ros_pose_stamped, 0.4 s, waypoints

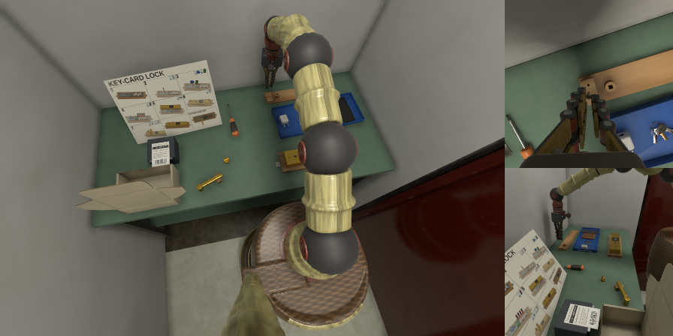R 817 -39 102, 0 0 -100, -24 -97 0, 7. Base. Camera 40 181 939, 38 -7 -92, -17 -99 0
pose: {position: {x: 0.8171, y: -0.0389, z: 0.1021}, orientation: {x: -0.993, y: 0.119, z: 0.002, w: 0.002}}
gripper: {position: 0.0073}
base: {forward: 0.0000, left: 0.0000, turn_left: 0.000}

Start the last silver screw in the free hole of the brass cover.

pose: {position: {x: 0.8077, y: -0.0386, z: 0.1257}, orientation: {x: -0.996, y: 0.088, z: -0.021, w: 0.004}}
gripper: {position: 0.0005}
base: {forward: 0.0001, left: 0.0000, turn_left: 0.000}
